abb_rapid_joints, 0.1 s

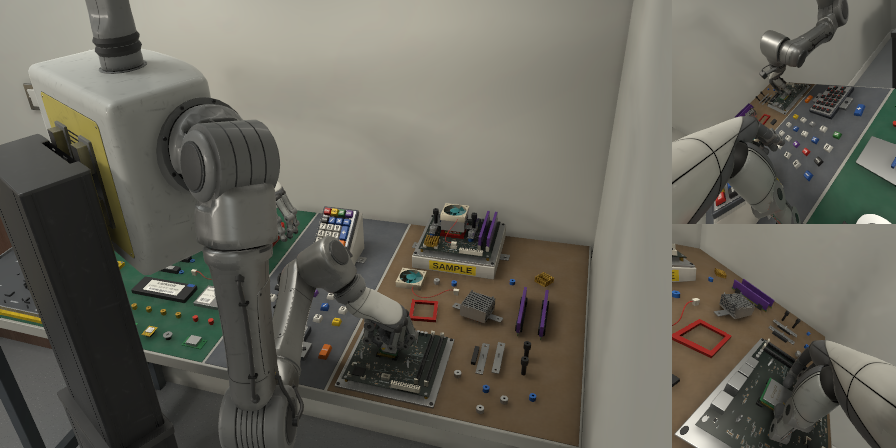R joints -13 14 -42 118 -36 -103 96, 359 -221 31, 5 2 -100, 47 -88 1, 14, tips 16 30 122, 18 72 124, 7 48 68, -11 46 60. L joints 26 71 -63 139 58 -42 -12, 379 193 133, 0 0 -100, -14 99 -1, 104, tips 9 10 133, 25 -112 135, 7 -113 135, -11 -113 131. Torso joints 906. Base. Camera -307 -903 880, 54 67 -51, 75 -66 -7
T_ROB_R: MoveAbsJ [-13.0,13.7,-42.2,118.3,-36.2,-103.0,95.8], vmax, fine, tool0;
T_ROB_R: g_MoveTo 14.0;
T_ROB_R: Set_thumb [16.3,30.0,122.4];
T_ROB_R: Set_index [17.6,71.9,123.6];
T_ROB_R: Set_middle [7.0,48.4,67.8];
T_ROB_R: Set_ring [-10.8,46.4,60.1];
T_ROB_L: MoveAbsJ [26.3,71.5,-63.4,139.2,58.4,-42.5,-12.1], vmax, fine, tool0;
T_ROB_L: g_MoveTo 103.7;
T_ROB_L: Set_thumb [8.8,9.9,133.1];
T_ROB_L: Set_index [24.9,-112.5,134.8];
T_ROB_L: Set_middle [6.5,-112.6,135.3];
T_ROB_L: Set_ring [-11.3,-113.2,131.3];
Set_torso [906.3];
Set_base [0.0,0.0,0.0];

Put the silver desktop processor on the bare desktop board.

T_ROB_R: MoveAbsJ [-13.8,13.8,-42.2,118.0,-36.4,-101.3,97.2], vmax, fine, tool0;
T_ROB_R: g_MoveTo 0.0;
T_ROB_R: Set_thumb [16.3,42.9,118.7];
T_ROB_R: Set_index [19.7,59.2,118.8];
T_ROB_R: Set_middle [7.0,47.6,67.9];
T_ROB_R: Set_ring [-10.7,46.4,60.0];
T_ROB_L: MoveAbsJ [26.3,71.5,-63.5,139.2,58.5,-42.5,-12.1], vmax, fine, tool0;
Set_base [0.1,0.0,0.0];
